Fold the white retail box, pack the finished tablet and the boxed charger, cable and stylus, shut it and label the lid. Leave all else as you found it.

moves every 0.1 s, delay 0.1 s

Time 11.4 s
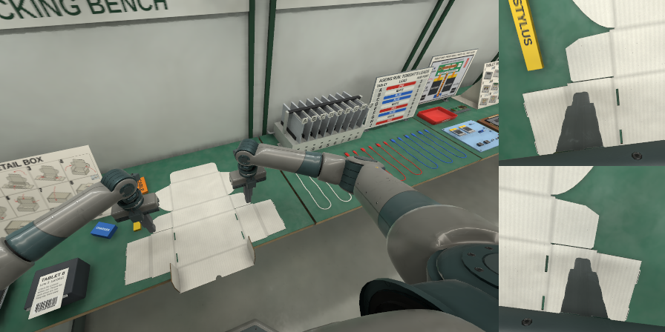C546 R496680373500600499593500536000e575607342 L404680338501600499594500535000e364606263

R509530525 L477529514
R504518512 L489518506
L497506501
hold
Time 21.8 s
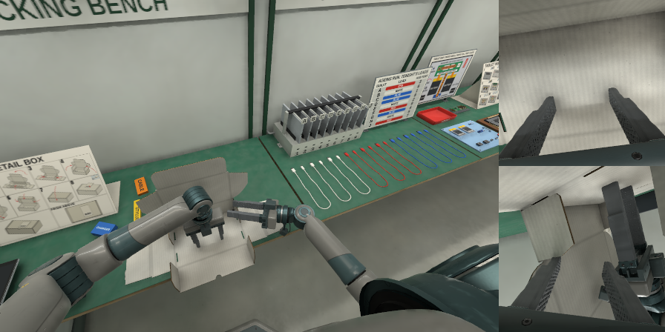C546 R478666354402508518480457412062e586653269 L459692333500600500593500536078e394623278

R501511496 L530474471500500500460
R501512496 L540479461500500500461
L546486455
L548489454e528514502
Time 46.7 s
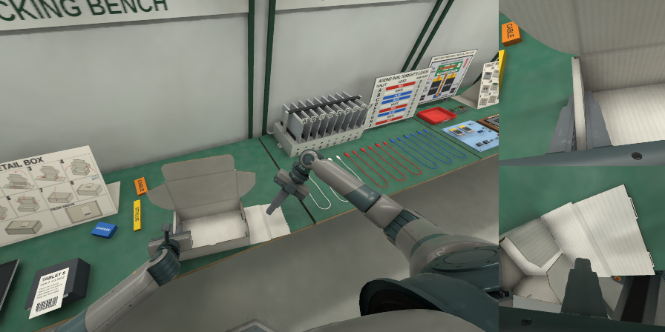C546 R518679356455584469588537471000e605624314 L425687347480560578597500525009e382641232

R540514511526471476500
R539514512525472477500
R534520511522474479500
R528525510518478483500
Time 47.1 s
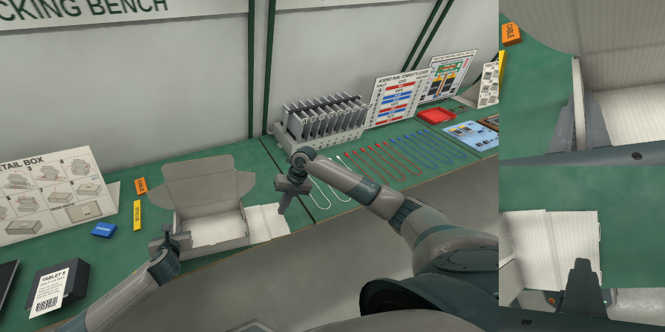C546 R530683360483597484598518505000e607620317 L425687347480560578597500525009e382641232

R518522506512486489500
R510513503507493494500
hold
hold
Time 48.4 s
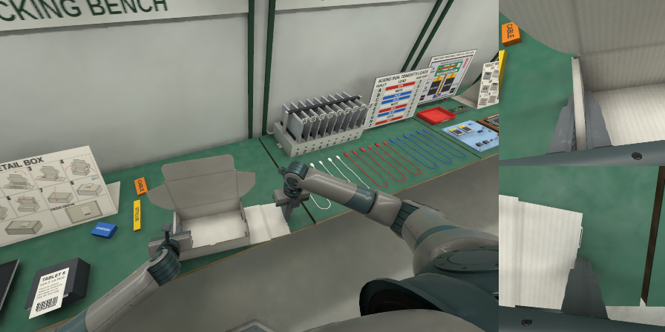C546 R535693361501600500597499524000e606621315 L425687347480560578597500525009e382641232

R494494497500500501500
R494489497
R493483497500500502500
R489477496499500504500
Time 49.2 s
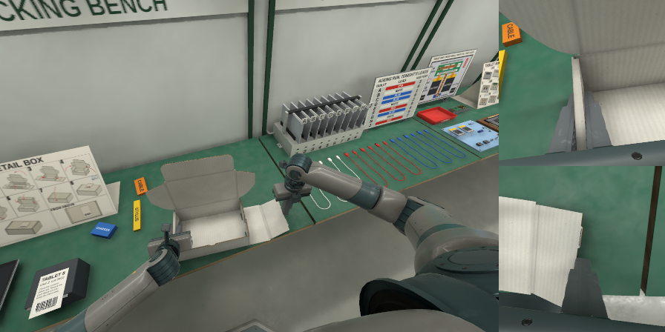C546 R531682360489599500597510524000e610618315 L425687347480560578597500525009e382641232

R461485491507504538500
R461501499508506539500
R469514512509507536500
R477528521510508528500
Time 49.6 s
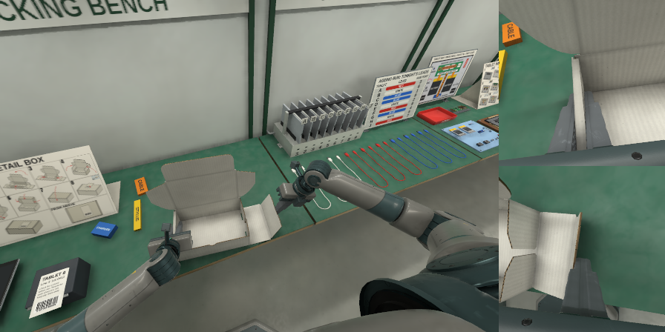C546 R521679358456589507588542522000e619619305 L425687347480560578597500525009e382641232

R482534525510508518500
R486524522
R489506516505504504520
R491487509
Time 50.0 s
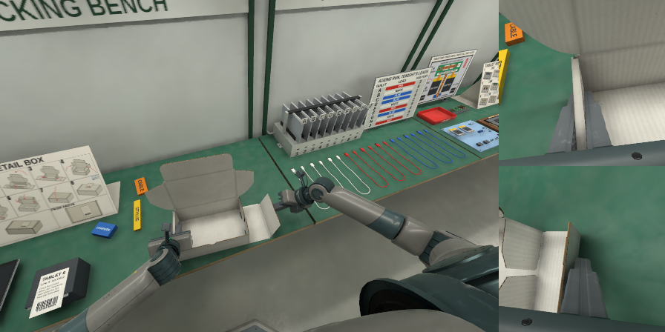C546 R516689366440578519580557520011e618626296 L424687347478560577596501527009e383641232

R491475504501501501534
R489471500500501503500
R485472498499500506515
R479476496499500508500
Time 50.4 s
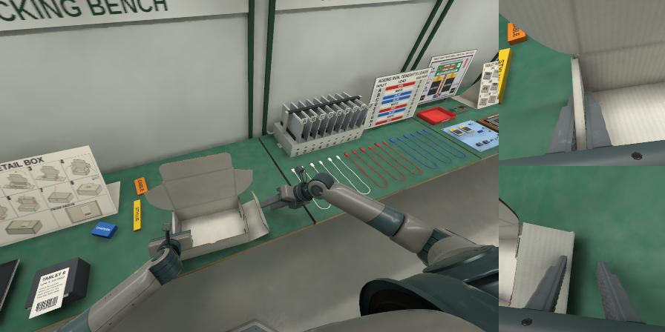C546 R514682367439577519579558520058e618625297 L424687347477560577596501528009e383641232

R472480495499500509500
R464482493500502509500
R458484492501503508500
R455486491504506507500
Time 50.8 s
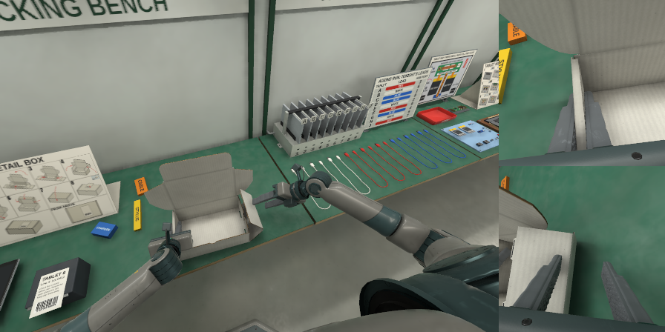C546 R503675364431570519573566518060e615628297 L424687347477560577596501528009e383641232

R455490491507507504488
R460494492513510498500e457542470
R468498495518513493489e444552456
R476500498523515487500e437553448
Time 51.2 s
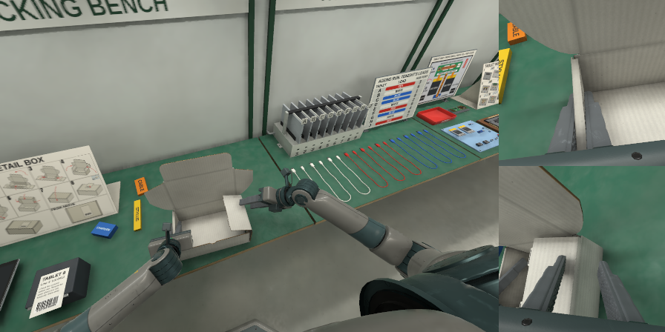C546 R490672362433566533573565520039e603640289 L424687347477560577596501528009e383641232

R484502501526516482500e436546449
R490504502528515478500e439536453
R494508502529513474500e443529457
R496513501527509474500
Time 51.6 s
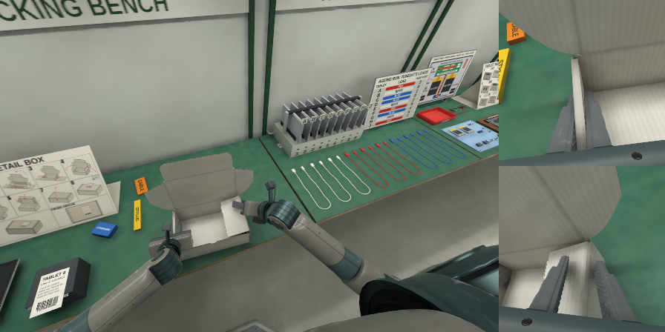C546 R486673362450564559586546523039e589651277 L425687347478560577596500528009e384641233

R497517501522506475500
R498520501516503479500
R499519500510502482500
R502518501506500485500
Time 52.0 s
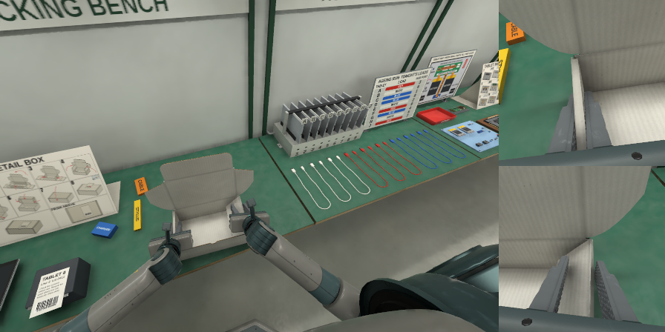C546 R485677363471557577596516524039e575657267 L425687348478560577596500527009e384641233

R506517501503500487500
R510516502502500489493
R511514502
R510510502
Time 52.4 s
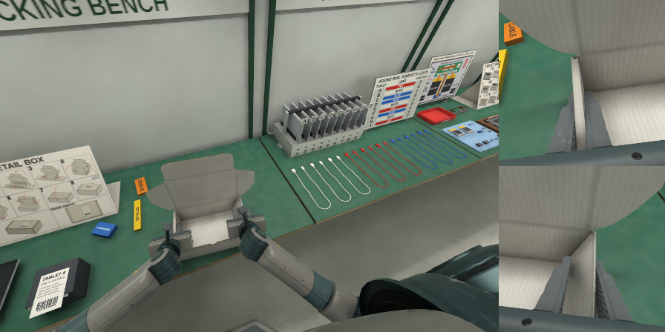C546 R486682363479557579597502524032e572658266 L425687348479560577597500526009e383641232

R509508501
R507505501
R505501501
R504497500499500499476
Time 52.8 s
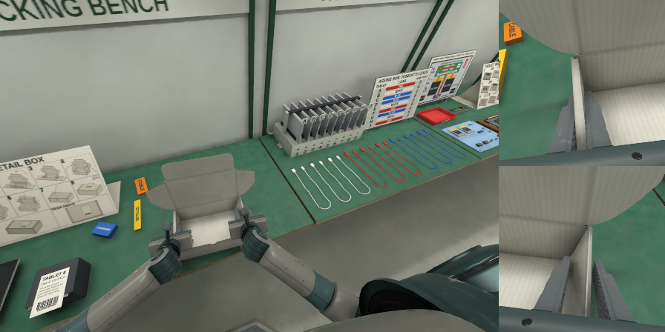C546 R488684363479557580597501525033e573657265 L425687348479560577597500526009e383641233

R504494500
R504492501
hold
hold
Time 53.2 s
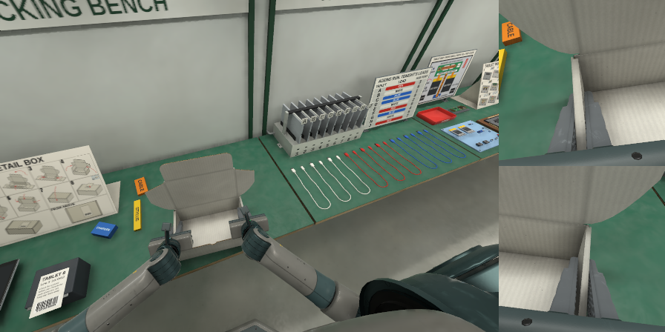C546 R488683363479558579597500525012e574657266 L426687348480560578597499526009e383641232

R501497501501501500500
hold
hold
hold
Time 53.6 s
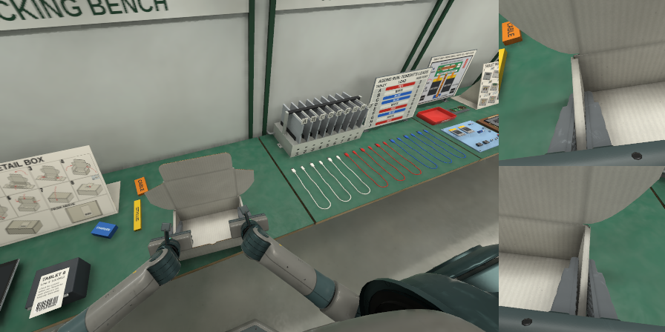C546 R488682363480558579597500525011e573657266 L426687348480560578597498526009e383641232

hold
hold
hold
R501507500
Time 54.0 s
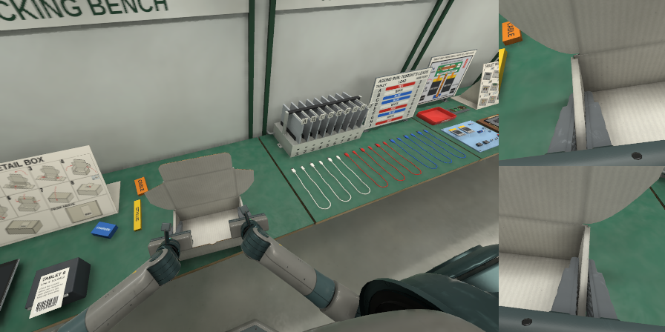C546 R489682363480558579597500525010e573657266 L426687348480560578597498526009e383641232

R501515500e501500499 L500505499503500503509
R501522500 L500510499
R500525500 L500515499
R500529499 L500522499
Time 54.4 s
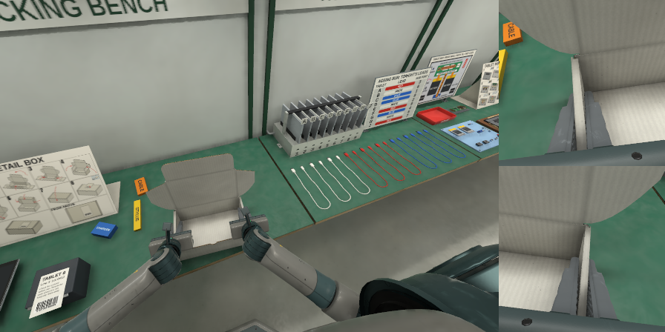C546 R488685364479557580597501525010e574657266 L425687348479560577597500526010e383641233

R500534499 L500527499e507507492
R499531500 L500526500
hold
R499524502
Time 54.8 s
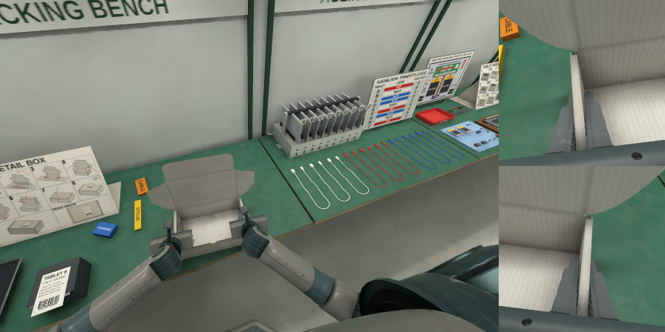C546 R488689365480563575597500526010e572657271 L425689349479563575597501526010e382641237

hold
hold
R498521504509502503506 L499522501508500500515
L499522501508500500506
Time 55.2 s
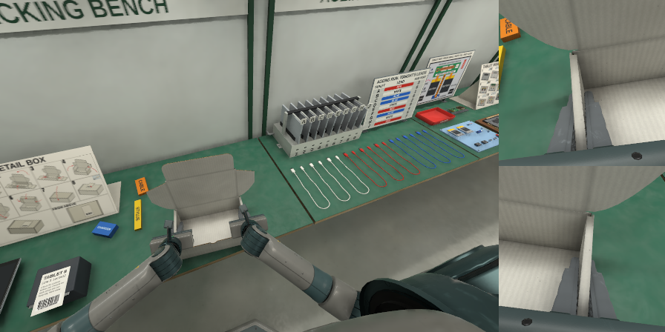C546 R488689365481564574597499526016e572657271 L425689349479563575597502525010e382641237

hold
hold
R498520504509502504526 L498522501508499500526
hold
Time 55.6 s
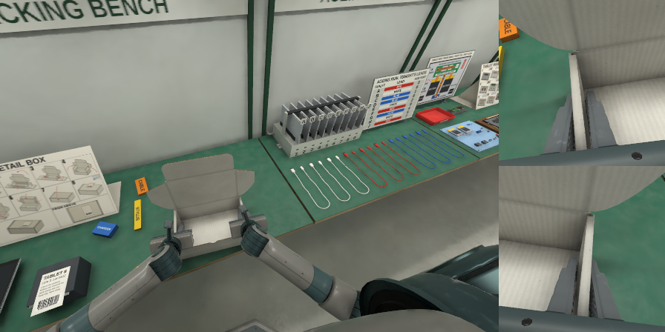C546 R488689365481564575597498526030e572657271 L425689349480563575597501525018e382640237

hold
hold
R498517504 L498519500
R498502504 L498504501
R498487504e502501488 L498489501
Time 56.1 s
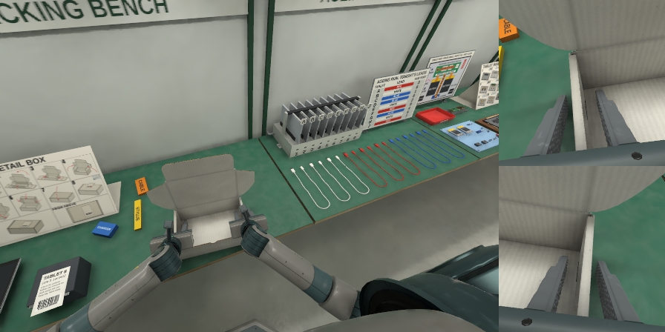C546 R488689364481564574596499526042e572657271 L425689349480563575597501525042e382640237

R499483504e502501489 L498485501
R500483504e500500490 L497484502
Re499499491
hold
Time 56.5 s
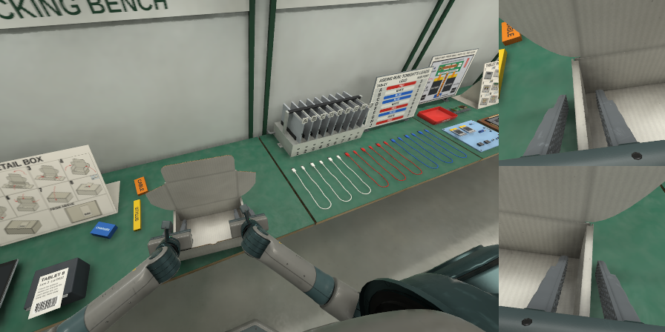C546 R489685363480560577597500525042e574657267 L426685347480561577597500526042e383640232

hold
hold
hold
hold
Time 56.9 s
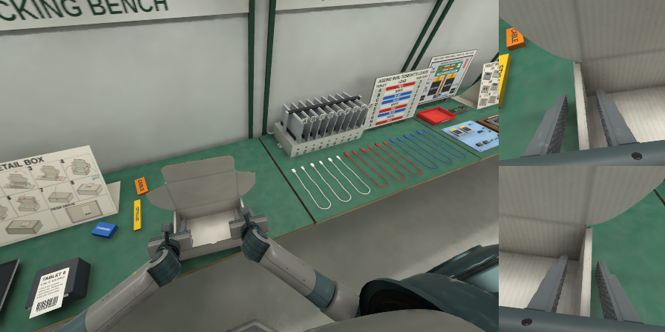C546 R489684363480558579597500524042e574657266 L425685347479558579597500526042e383641232

R501501500 L500500499
hold
hold
hold
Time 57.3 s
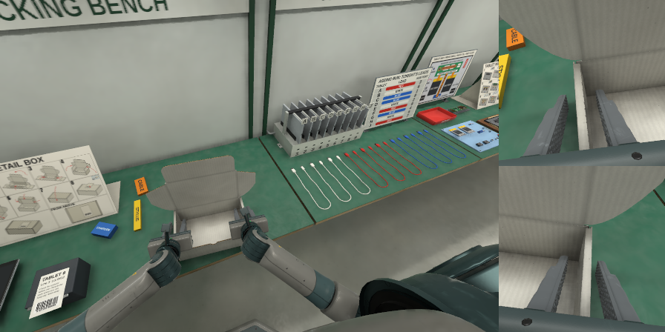C546 R489685363480557580597500524042e574657266 L425685347479557579597500526042e383641231

hold
R500477500 L500477499
R501455500500499500500 L500455499e488490511
R504441500499492499500 L495438497499500500500e482484514
R509445499498484497497 L489440494498500499540e478480513
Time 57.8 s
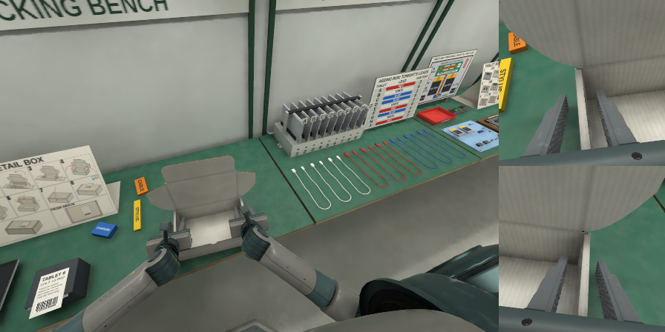C546 R489679364480557580597500524042e573657267 L425679347479557579597500526042e381640232

R515457498496472494500 L477452489495500499540e471476505
R519468497495463492500 L464465483493499498540e464471496
R523476495494457491500 L450479477490499497540e457465485
R525480493494454490500 L441489472489498497540e452460476
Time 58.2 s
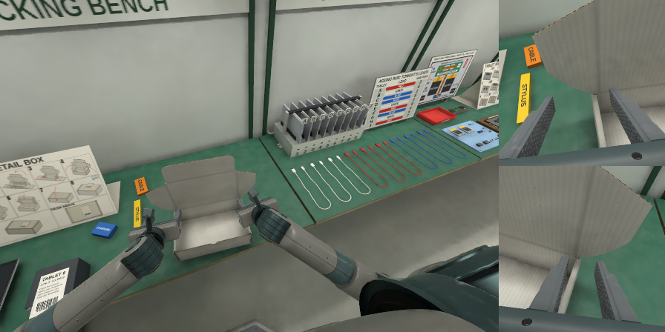C546 R492664363465561571588496547039e589650281 L419663344480561577597499526083e373633234

R526481492493454491500 L436495469488498496514
R527481492493455491500 L435497469487498496500
R527481498493457491500 L436497470487498496500
R526481505493459492500 L438498471488499496500
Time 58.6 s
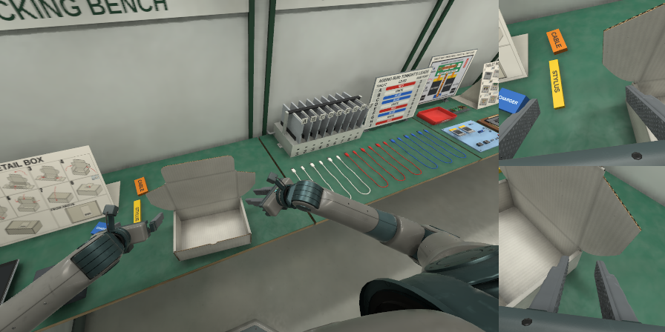C546 R500658361442571539549492587039e620616307 L397660334481572567596499528128e354616223

R524481518493460492500e510440545 L439498471488499496500
R521481531493460492500e490460545 L440497471489499496500
R514480538494461493500 L440497471488498496500
R502481538495464494500 L437499470488498496500
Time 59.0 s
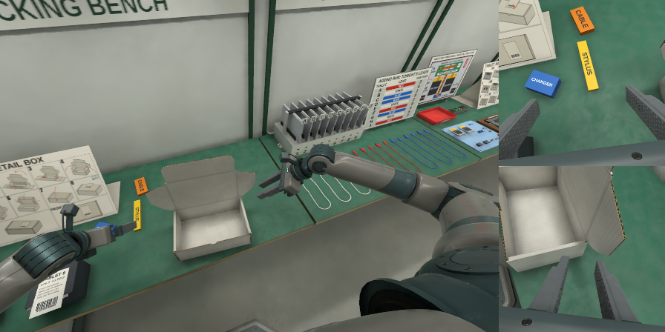C546 R507653366439578511511495599039e623602317 L380659326484580558596498529128e346604215

R492484530496470495500 L435501469487498496500
R491489518497481497500 L433504468487498496500
L433506467487498496500
L434508467487498496500
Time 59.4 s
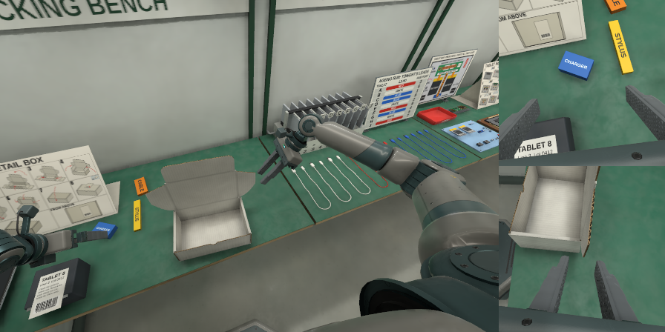C546 R507648377445582484475502597039e609599332 L357660314487589544595498532128e340588203

R501499499 L435511466487498496500
L435513467487499497500
L434515468487499497500e497489498
L433515468487498497500e498494504
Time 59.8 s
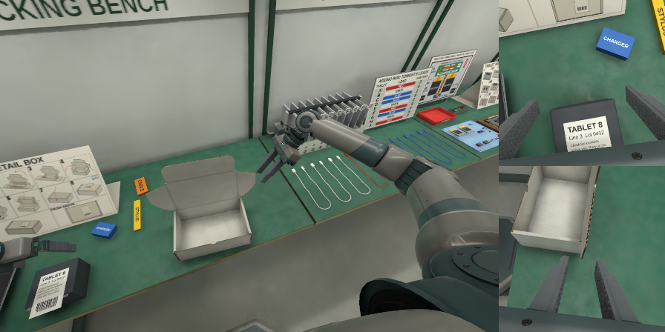C546 R507648377445582484474502596039e608599333 L338663305490594532594498533128e338582201

L434515468487498496500e499498509
R501499499 L434514468487498496500
L435514467487498496500
L435514468487498497500
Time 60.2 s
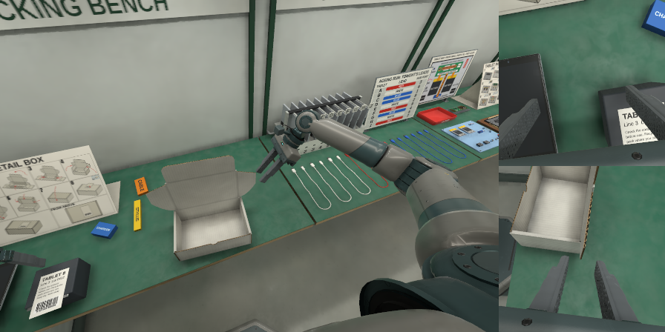C546 R507648377445582484474502597039e608599332 L314669294495599516594498535128e338581203

L438517469488498497500
L446524473489499498500
L460527478491499499500
L477521486
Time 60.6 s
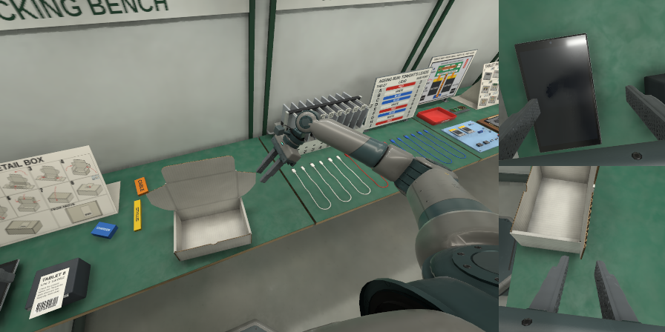C546 R507648377445582484474502597039e608599332 L297675285500600505593498537128e338585210

hold
L497502497
L500499499
hold
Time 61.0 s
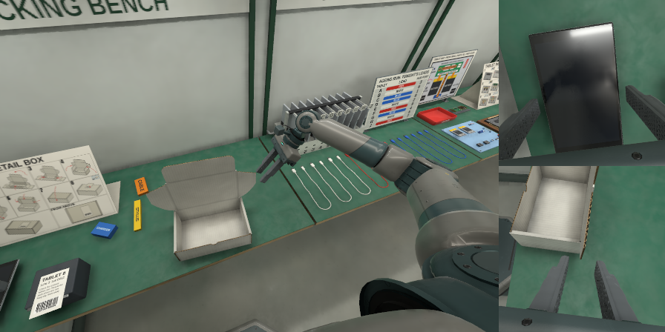C546 R507648377445582484474502597039e608599332 L291680282500600500593500537128e340588216

L501499500500500500500
hold
hold
R501498499
